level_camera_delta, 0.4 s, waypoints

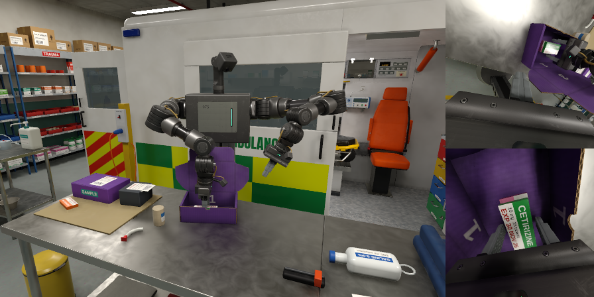R -77 555 1042, 0 100 0, -7 0 -100, 62. L 184 401 1070, -49 87 4, -87 -49 7, 0. Base. Camera 586, 0 26 97, 100 1 0

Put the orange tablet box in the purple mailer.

R492439500500501500500 L500500500 B500500500
